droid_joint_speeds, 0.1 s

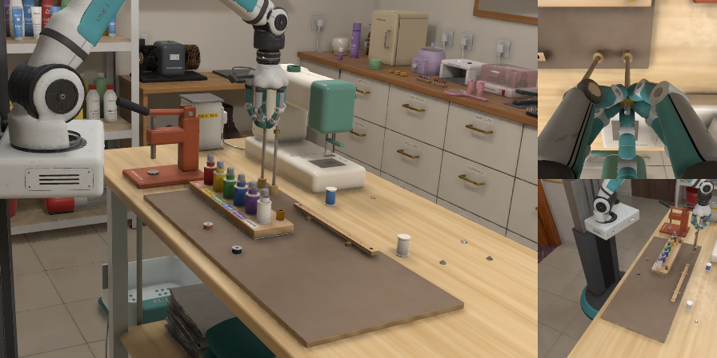R joints -31 31 89 0 60 -22, 564 303 987, 0 0 -100, 60 80 0, 11, tips 0 -13 146, 12 -4 147, 8 11 146, -8 11 147, -13 -4 147. Torso joints 653. Camera 179 -1447 1410, 21 93 -31, 98 -21 5

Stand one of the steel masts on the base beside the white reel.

[0.06, -0.34, 0.01, 0.00, 0.33, -0.06, 1.00, 0.000, 0.000, 0.000, 0.000, 0.000, 0.000, 0.000, 0.000, 0.000, 0.000, 0.000, 0.000, 0.000, 0.000, 0.000, 0.001]
